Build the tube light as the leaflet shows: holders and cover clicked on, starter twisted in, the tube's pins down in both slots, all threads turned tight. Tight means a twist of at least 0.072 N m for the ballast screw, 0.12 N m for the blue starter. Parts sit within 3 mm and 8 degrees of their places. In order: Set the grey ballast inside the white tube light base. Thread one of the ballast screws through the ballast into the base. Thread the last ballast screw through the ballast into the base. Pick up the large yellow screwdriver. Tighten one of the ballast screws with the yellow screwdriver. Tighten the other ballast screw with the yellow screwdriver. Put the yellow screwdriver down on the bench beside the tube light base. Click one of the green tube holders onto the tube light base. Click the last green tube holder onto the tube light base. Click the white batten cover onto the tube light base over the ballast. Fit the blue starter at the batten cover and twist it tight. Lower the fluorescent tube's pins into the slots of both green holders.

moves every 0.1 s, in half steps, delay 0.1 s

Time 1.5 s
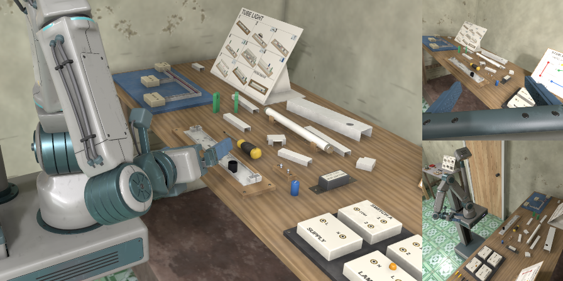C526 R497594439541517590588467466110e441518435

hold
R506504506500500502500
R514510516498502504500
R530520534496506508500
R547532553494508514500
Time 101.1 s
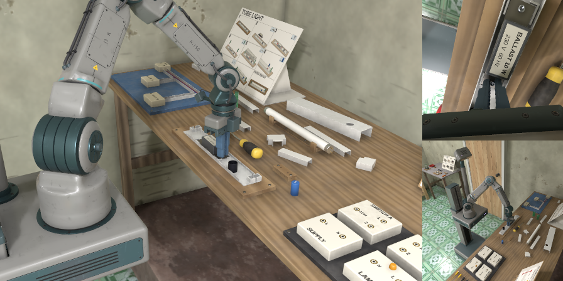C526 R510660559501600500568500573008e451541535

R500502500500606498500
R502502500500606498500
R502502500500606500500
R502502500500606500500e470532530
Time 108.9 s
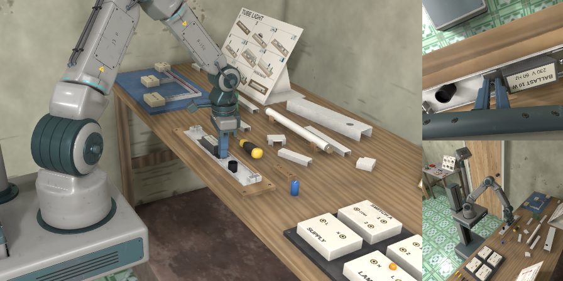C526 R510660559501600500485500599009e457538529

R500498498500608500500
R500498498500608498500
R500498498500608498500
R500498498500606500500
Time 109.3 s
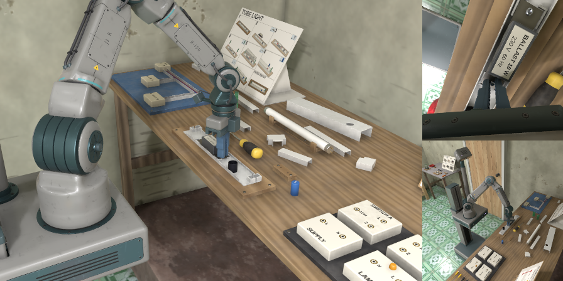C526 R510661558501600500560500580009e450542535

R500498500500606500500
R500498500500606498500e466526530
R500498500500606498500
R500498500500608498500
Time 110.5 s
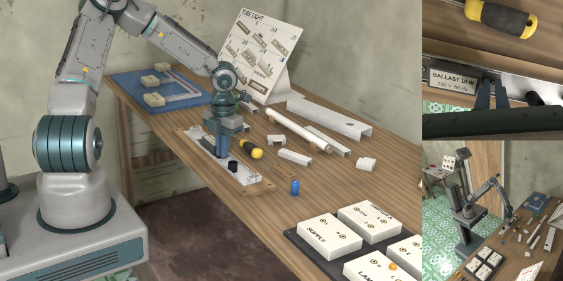C526 R510660558500600500573500432008e437554547

R502500500500500500510
R502500500500492500506
R500498500500454500500
R498494500500414500500
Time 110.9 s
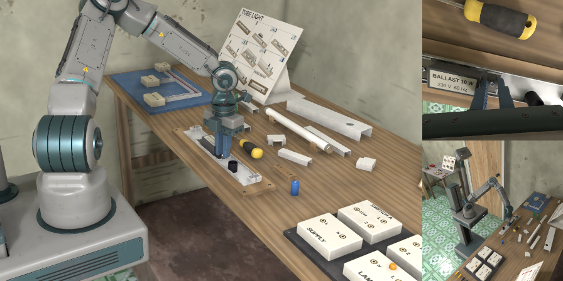C526 R510660558500600500574499433014e438554547

R500492498500396500500
R500494498500394500500e522470474
R500496498500394500500
R500498500500392500500
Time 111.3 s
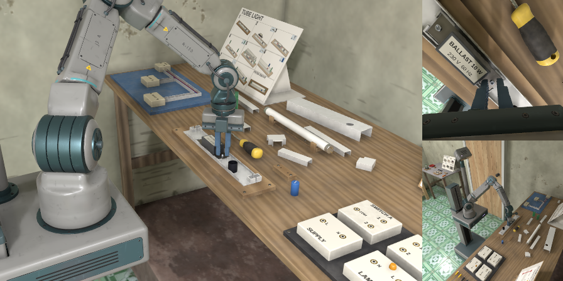C526 R510659558501600500600499496014e442547542

R500498500500392500500
R500500500498394500500
R500500500498394500500
R500500500500394502500e528484474
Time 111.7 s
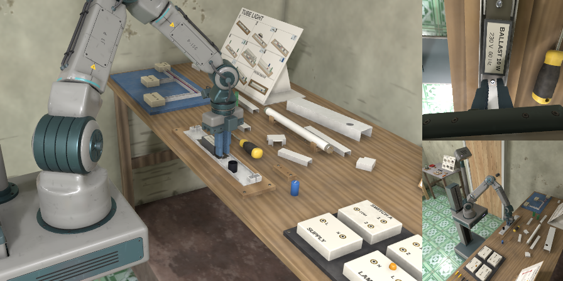C526 R510659558501600500573499569014e448542536

R500498498500394502500
R500498498500394500500
R500500500500394500500
R500500500498394500500
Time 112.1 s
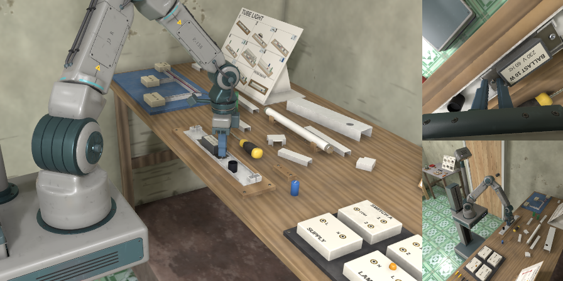C526 R510659558501600500502500600014e455538530

R500500500498394500500
R500500500500394502500
R500500498500394502500
R500500500500394500500e524494478
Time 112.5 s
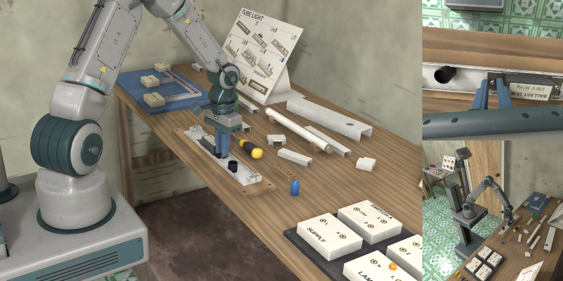C526 R510659558501600500430501571014e461536524

R498500500500394500500
R500500500500394500500
R502500498500394500500
R500500500500394500500
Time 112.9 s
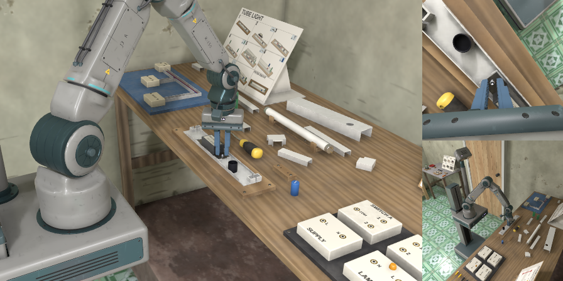C526 R510659559501600500400501500014e467535519

R498500500500392500500
R500500500500392500500e526500480
R502500498498394500500
R500502500498394500500
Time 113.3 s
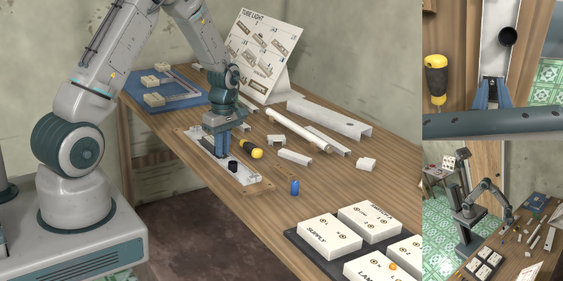C526 R510659558501600500430501428014e473534513

R500504500500394502500
R500502500500394502500
R500502500500394500500
R500504500500394500500
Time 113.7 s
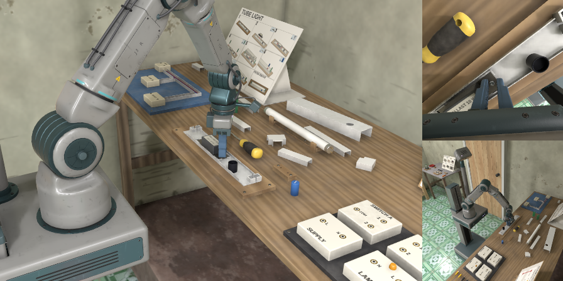C526 R510660558501600500502500400014e480535509

R500504498500394502500e526510478
R500504500500402502500
R498502500500438500500
R500500500
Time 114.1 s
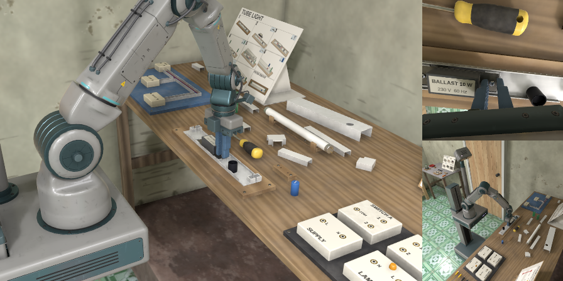C526 R510660558501600500571499430014e486538504

R500500500502496500500
R500500500502500500494
hold
hold
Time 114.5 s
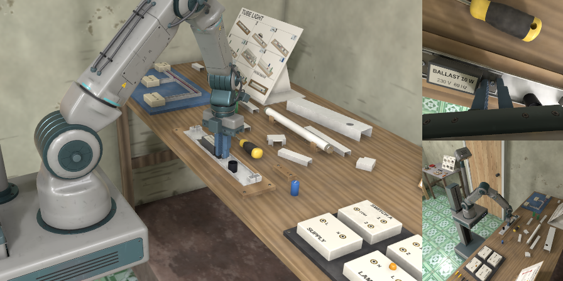C526 R510660558501600500578499438013e487538503

hold
R500500500498508500500
R500500500498544500497
R500500500500584500506
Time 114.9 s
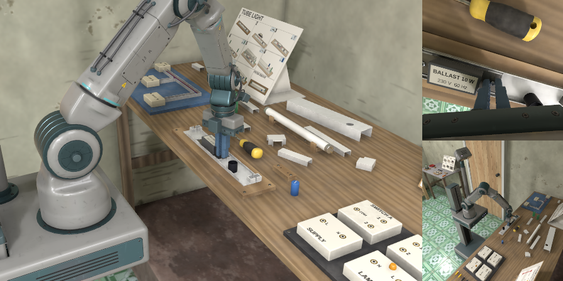C526 R510660559501600500577499436009e486538503

R500500498500604500500
R502500498500606500500
R502500498500606498500
R502500498498606498500
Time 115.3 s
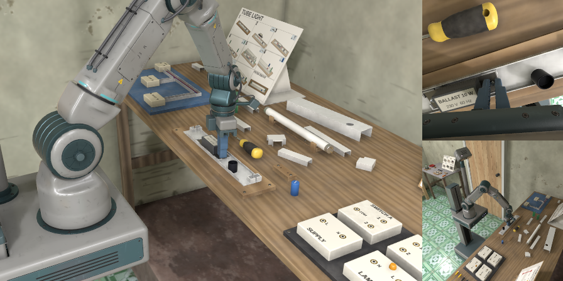C526 R510660559500600500518500402008e482536508

R502500498498606500500
R502500498500606500500e468496530
R502500498500606498500
R502500496498608498500
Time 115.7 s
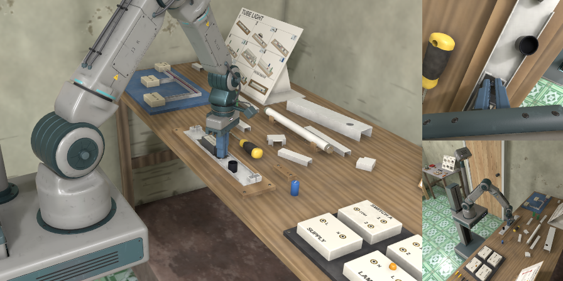C526 R510660559500600501443501418008e475535513

R500500496498608500500
R500500496500606500500
R500500496500606500500
R500500496498606500500
